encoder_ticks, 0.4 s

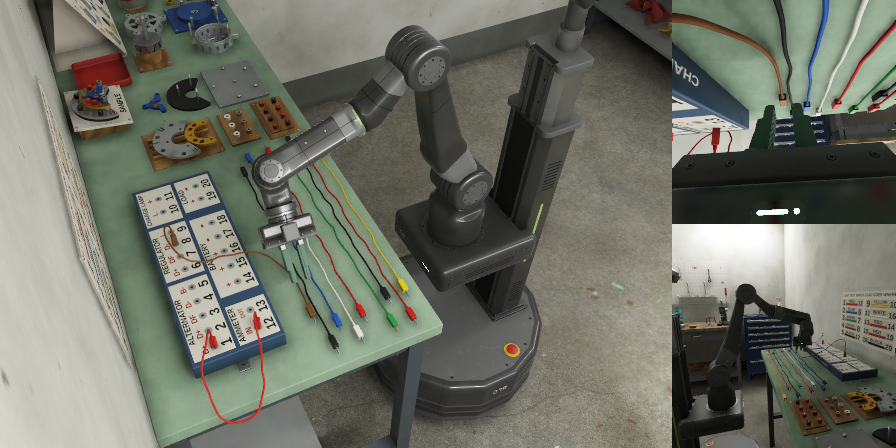R joints -4 29 78 47 74 82, 551 143 51, 3 70 -71, -100 4 0, 19. Torso joints 275. Base. Camera 826 958 1146, -27 -62 -74, -91 42 -1
2005,2377,2931,2579,2892,2985,19,275,0,0,2048

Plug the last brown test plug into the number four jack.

1936,2404,2940,2595,2818,3004,19,275,0,0,2048
